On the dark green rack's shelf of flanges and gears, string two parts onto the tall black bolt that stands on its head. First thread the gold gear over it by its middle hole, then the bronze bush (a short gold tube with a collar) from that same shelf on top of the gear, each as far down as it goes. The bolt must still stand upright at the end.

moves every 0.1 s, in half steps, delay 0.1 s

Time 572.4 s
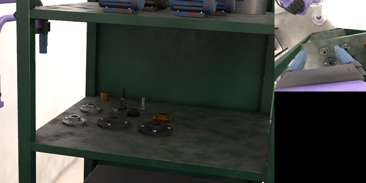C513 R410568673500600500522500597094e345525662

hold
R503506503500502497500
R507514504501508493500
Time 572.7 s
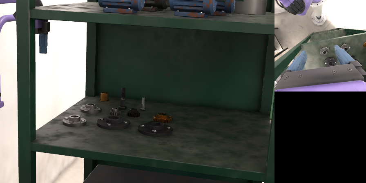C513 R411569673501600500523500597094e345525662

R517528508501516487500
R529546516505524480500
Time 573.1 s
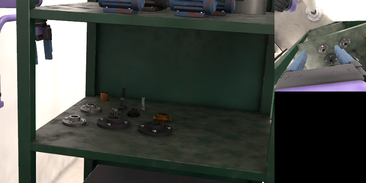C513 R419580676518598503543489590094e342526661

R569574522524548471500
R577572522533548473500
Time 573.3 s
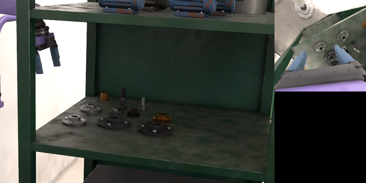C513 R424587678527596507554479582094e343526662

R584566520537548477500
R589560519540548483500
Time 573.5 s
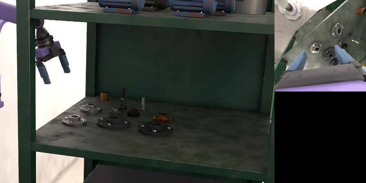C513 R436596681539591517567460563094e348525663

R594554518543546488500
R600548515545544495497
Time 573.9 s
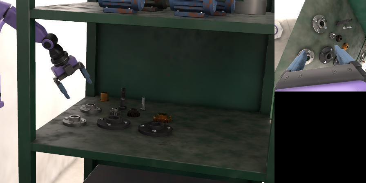C513 R454605684547583529579445527094e369524665

R607534511543538507500
R608528509540538509500
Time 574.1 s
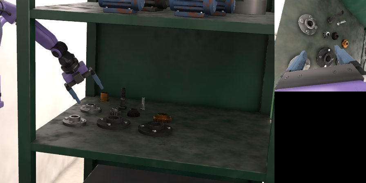C513 R466609686550579535583445506091e381527665

R607524511537536512500
R608520509538534515500
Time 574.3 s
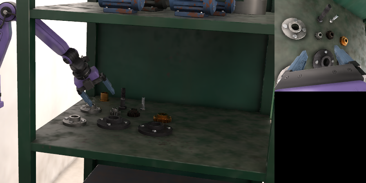C513 R477612687551577539585450487091e392530665

R609518511535534518500
R609516511531534520500e592552503
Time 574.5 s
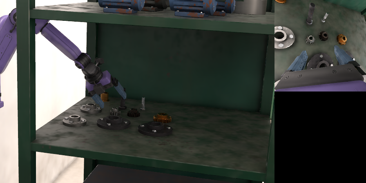C513 R489614688551575542586459470091e403535666

R609514511528532520500
R609512508525532520500
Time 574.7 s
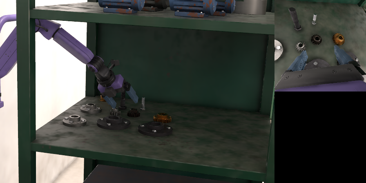C513 R501616689550575544584470456091e413541667

R607510508521532522500
R602508507517530523500
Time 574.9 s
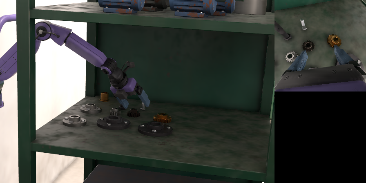C513 R512617690549575544580481444091e422547669

R597508507514528521500
R587506506511526518500
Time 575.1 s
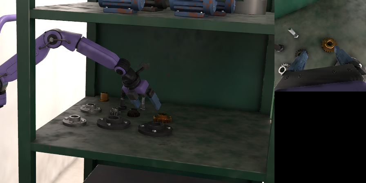C513 R523618691547577543575491435091e431555672

R570504504508520515500
R550502502503514511500
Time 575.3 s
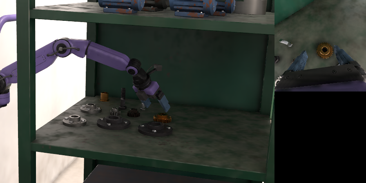C513 R530618692545579542570498429091e438564674

R528502499500510506500
R511500499501504501497
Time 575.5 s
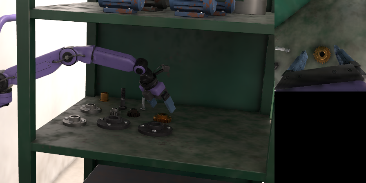C513 R534619692544580540567500426091e441569675

R503500500
R500500500500500500500
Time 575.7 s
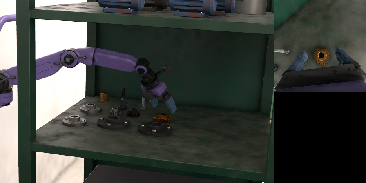C513 R534619692545580541567500426091e442570675

hold
hold
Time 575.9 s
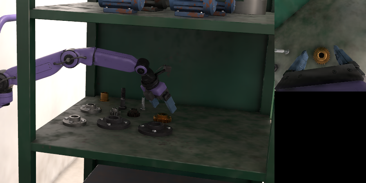C513 R534619692544580541567500426088e442570675

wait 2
R500510500
R497522500
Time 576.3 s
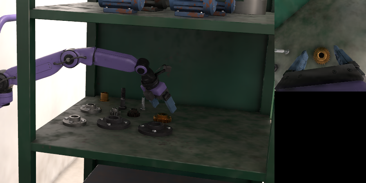C513 R534619692544580541567500426088e442570675

R497534500
R499542499
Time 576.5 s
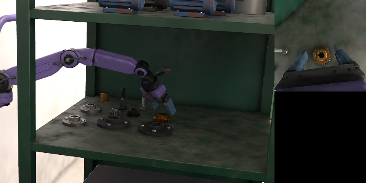C513 R534623692544580541567500426088e442570675

R500536500
R500524500
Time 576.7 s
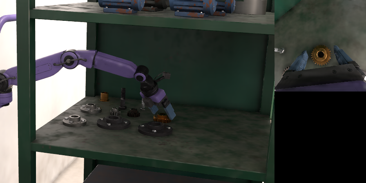C513 R534627691545580541567500426088e442571675

hold
R500504500
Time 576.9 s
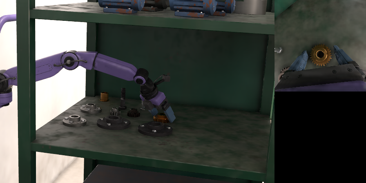C513 R534629691544580541567500426088e442572675

hold
R500500500500500500468
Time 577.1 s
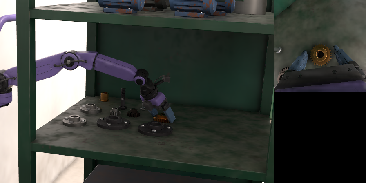C513 R534629691544580541567500426088e442572675

hold
hold
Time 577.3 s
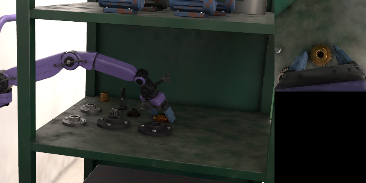C513 R534629691544580541567500426072e442572675

hold
hold
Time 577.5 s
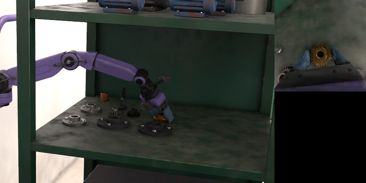C513 R534629691544580541567500426072e442572675

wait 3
R500490500
R500478500
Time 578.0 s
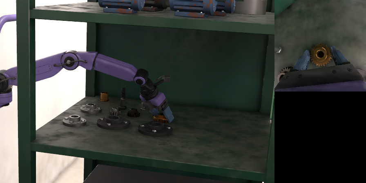C513 R534628691544580540567501426072e442572675

R501456501
R500446500
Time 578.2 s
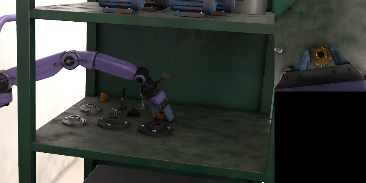C513 R534623692544580540567500426072e442570675

R500450497
R500466497
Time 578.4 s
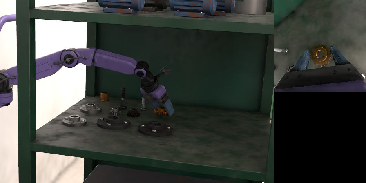C513 R534619691544580540567500426072e441569675

R500482500
hold
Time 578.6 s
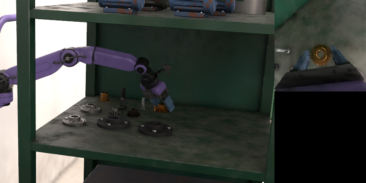C513 R534618691544580540567500426072e441569676

hold
hold
R495492506500498500500
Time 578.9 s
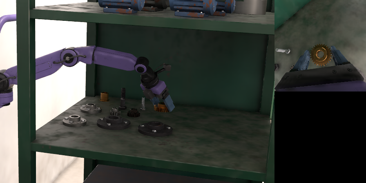C513 R534618691544580540567500426072e441569675

R487484515500494500500
R476472527499486501500
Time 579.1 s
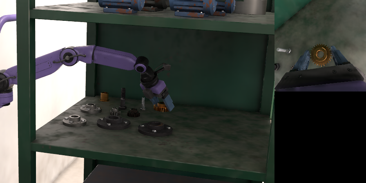C513 R532616693543580541569500427072e440567676

R463462537497480503500
R453456549497474503500
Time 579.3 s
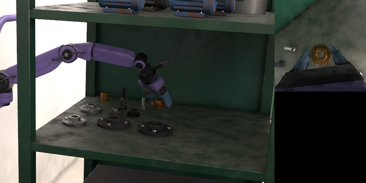C513 R527611698538581544575500434072e439563677

R444454555500470503500
R440456557500470503500
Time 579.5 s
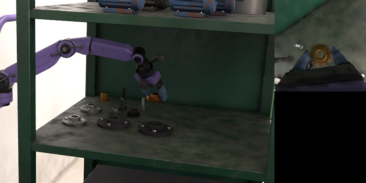C513 R523608703533582547581501441072e436558679

R438460560500470503500
R436466561503468503500
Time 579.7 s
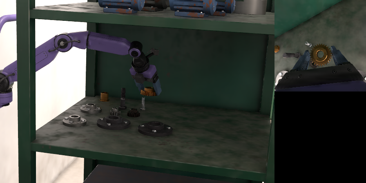C513 R516604709527582551587502451072e433553681

R435474560504468501500
R432484560503468500500
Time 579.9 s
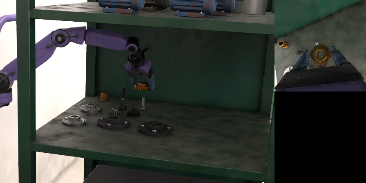C513 R509601716520581555592503462072e430550683

R429494560503470497500
R434502551503472497500
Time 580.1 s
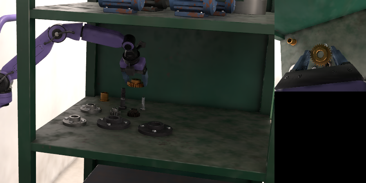C513 R501600723514581557596502473072e426546685

R444508541503478497500e473482505
R459508530501484499500e482490502
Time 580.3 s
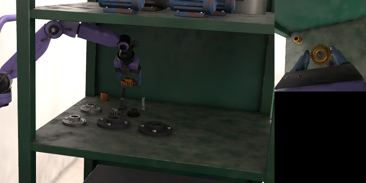C513 R493602728509580559599501483072e423543686

R475508515500490497500
R489504506
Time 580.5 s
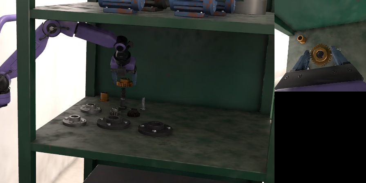C513 R491603729509580559599500486072e421543686

R497504500
R500502500
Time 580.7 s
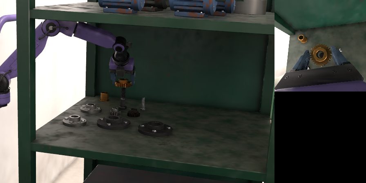C513 R491603730508580559599500486072e421542686

R500502500
R500500500
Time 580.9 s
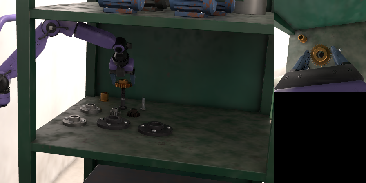C513 R491604730509580559599500486072e421543686

R500500500
hold
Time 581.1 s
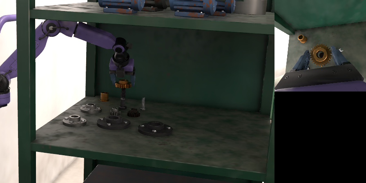C513 R491604730508580559599500486072e421543686

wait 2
R501498499
R503500497
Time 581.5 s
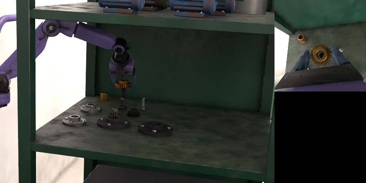C513 R491604730508580559599500486072e421543686

R503502497
R501502499
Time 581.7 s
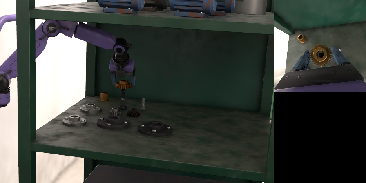C513 R491605730508580559599500486072e422543686

R501506499
R499508499
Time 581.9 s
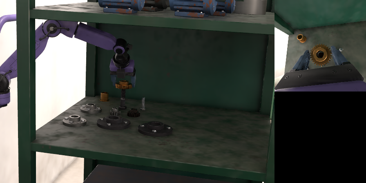C513 R492605729509580559599500486072e422543686

R499506499
hold
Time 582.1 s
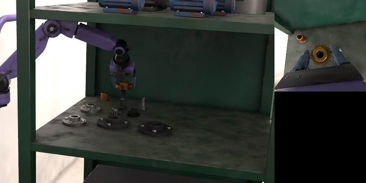C513 R492606729509580560599500486072e422543686

hold
R499498499
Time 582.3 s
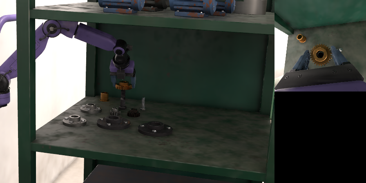C513 R492606729509580560599500486072e422543686

R499490499
R500488500
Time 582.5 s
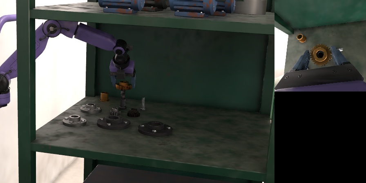C513 R491605729508580559599500486072e422543686

R501490501
R500492500
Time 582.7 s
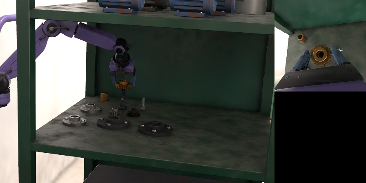C513 R492604729508580559599500486072e422543686

hold
hold
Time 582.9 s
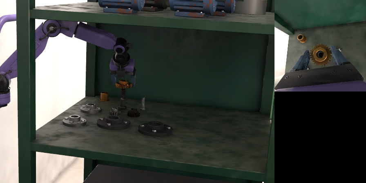C513 R491604729508580559599500486072e422543686

R500498500
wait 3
R499498499
R499502499
R500504500
